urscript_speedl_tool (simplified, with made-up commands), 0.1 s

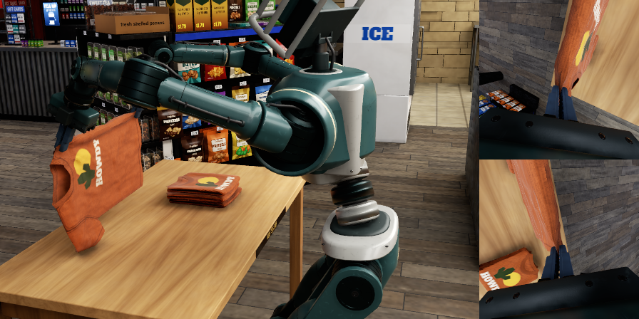R -327 366 1717, -44 88 14, -85 -47 26, 4. L -445 365 1353, -44 89 15, 84 46 -28, 4. Base. Camera 688, -1 29 96, 100 2 0

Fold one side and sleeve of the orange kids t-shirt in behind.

right: speedl(in_tool([0.004, -0.152, 0.020, 0.00, 0.00, 0.00]), a=5)
right: rq_move(255)
left: speedl(in_tool([0.004, 0.141, 0.021, 0.00, 0.00, 0.00]), a=5)
left: rq_move(255)
set_base([0.000, 0.000, 0.00])
